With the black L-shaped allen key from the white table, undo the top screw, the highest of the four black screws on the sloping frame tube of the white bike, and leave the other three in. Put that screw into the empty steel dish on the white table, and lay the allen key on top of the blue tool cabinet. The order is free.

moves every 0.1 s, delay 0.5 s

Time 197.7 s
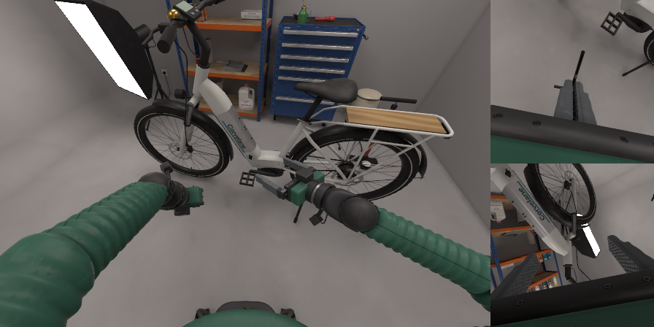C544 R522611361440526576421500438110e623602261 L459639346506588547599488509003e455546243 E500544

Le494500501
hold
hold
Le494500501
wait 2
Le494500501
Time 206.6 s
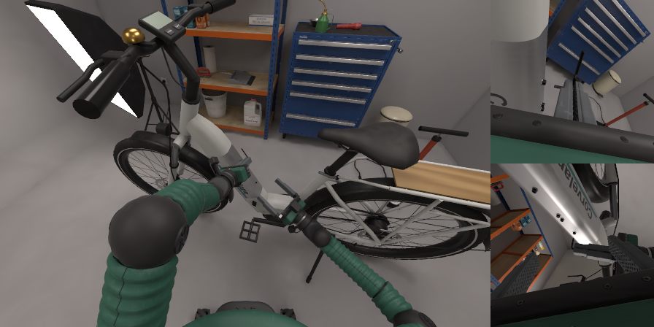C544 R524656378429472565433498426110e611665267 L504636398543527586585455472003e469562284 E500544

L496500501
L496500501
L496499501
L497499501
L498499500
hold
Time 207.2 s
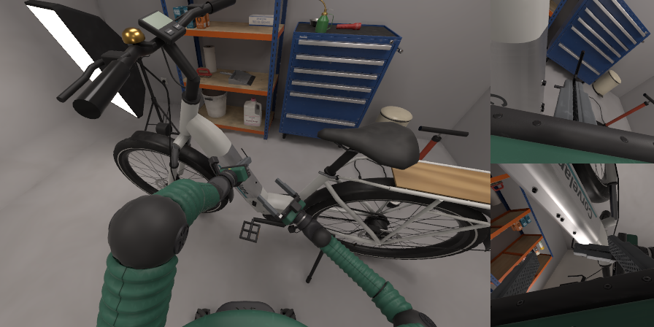C544 R524656378429472565433498426110e611665267 L504636398543527586585455472003e469562284 E500544

hold
L498499500
L497499500
L496499500
L496500500
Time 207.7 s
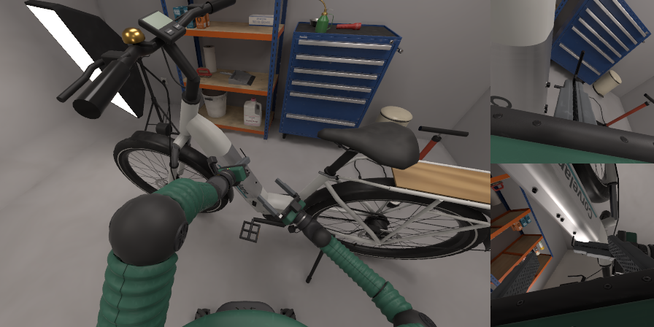C544 R524656378429472565433498426110e611665267 L503636399543527586585456472003e468562285 E500544

L496500500
L496500500
L496500500
L496501501500499500500
L496500500
hold
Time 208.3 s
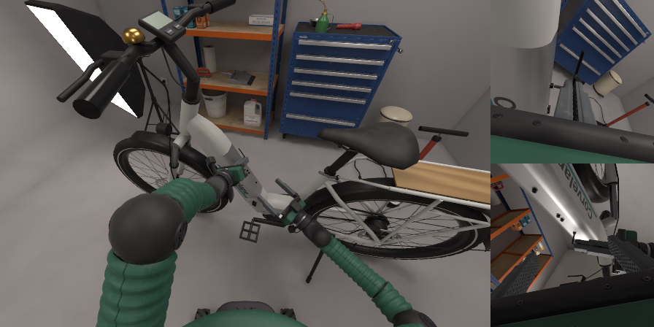C544 R524656378429472565433498426110e611665267 L501637399543527586585455472003e468562285 E500544

hold
R494491503502500492491 L497500500500500500515
R490484507504500485482
R488480509504500481500
R489480509504500481492
R489481508504500481500 L500497499
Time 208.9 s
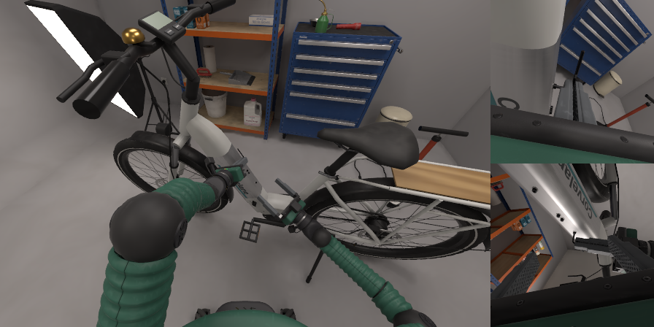C544 R524656378429472565433498426110e611665267 L500637399543526586585455472003e468563286 E500544

R489481508504500482491 L499497498
R490481509504500482500 L496496491
R490480509504500482492 L492494484
R490480509504500481500 L489492479
R490480509504500481492 L488491477
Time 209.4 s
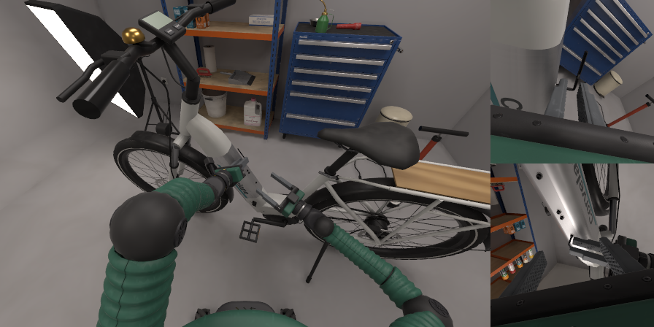C544 R520649381424486564435518426084e615652274 L500638400543527586585456472018e467563286 E500544

R490481509505500481500 L485489471
R489482509505499482493 L482488465
R488483510505496483500 L481487461
R488485511506494484497 L482487463
R487488512507492485500 L488492477
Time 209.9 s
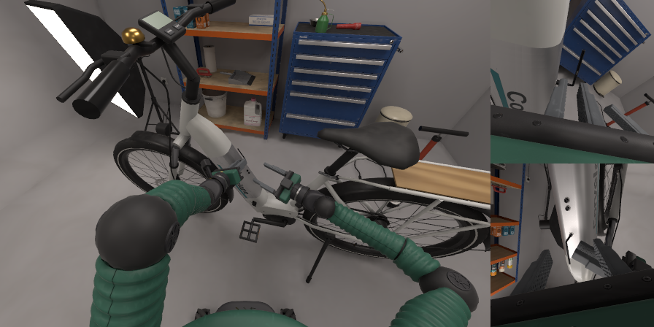C544 R514640386423507563445544428067e616625283 L497636394543527586585456472018e466560282 E500544

R487491512507490486500 L495497491
R486495512507487489500
R486497511507485491500
R486499510507485492500
R488499509507486492500
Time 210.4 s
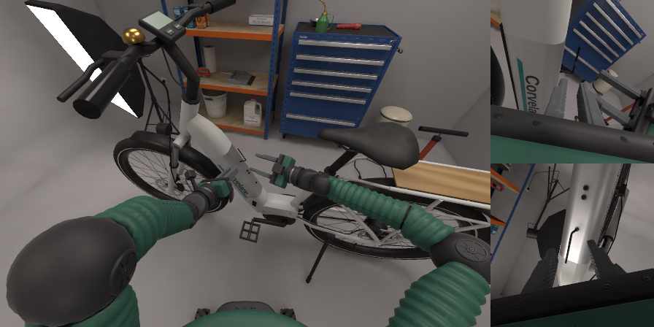C544 R509632392425525561466565432049e605596289 L489630377543526587585455472018e459551268 E500544

R492500506505491495500
hold
L500498499
hold
hold
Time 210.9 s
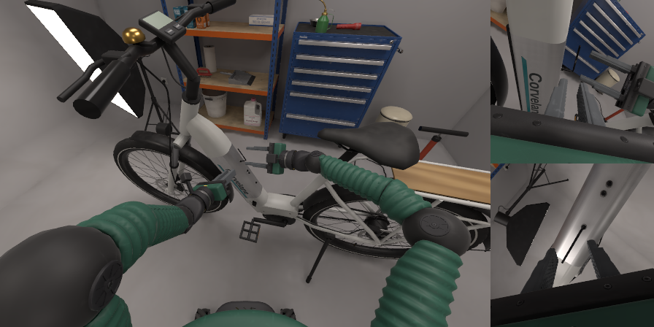C544 R503630397418533548493576436049e591589298 L488630375543527586585456472018e458551266 E500544

R496500500
R491503502500499500500
R489504503501498499500
R490504503503498498500
R494502501508497496500
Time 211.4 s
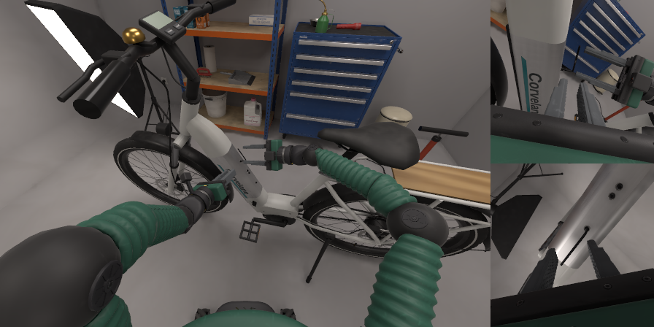C544 R500630400416535541504580440049e587591301 L488630375543527586585455472018e458551266 E500544

R497500500512496494500
R499499499514495494500
R499498499513495494500
R499498498511495494500
R498498496511495495500
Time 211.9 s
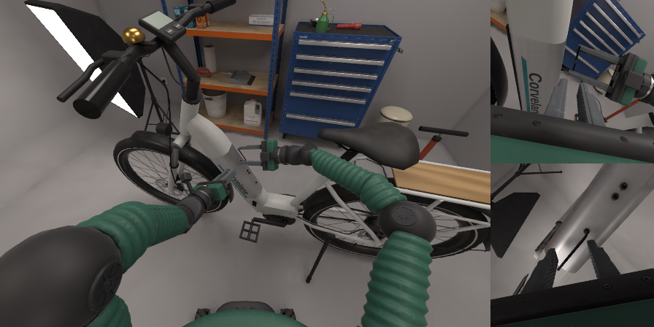C544 R496632401415535539507582443049e584593303 L488630375543527586585455472018e458551266 E500544

R498499494512494494500
R498499494513493494500
R498500493513493493500
R497501493514492492507
R497501492516492490500
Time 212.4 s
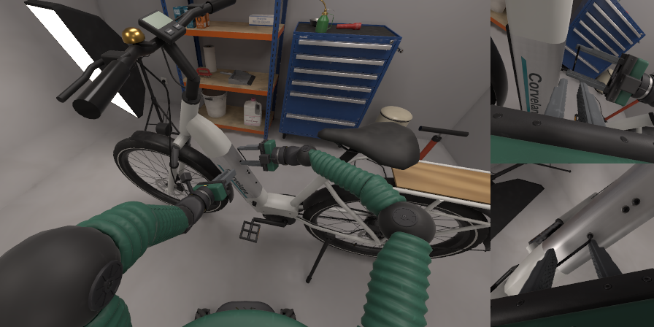C544 R495632401416535540519590461052e585594303 L488630375543527586585455472018e458551266 E500544

R498502492517491490500
R498502492517491490500
R498502493516492491500
R498502494512494493500
R498503494508495494500
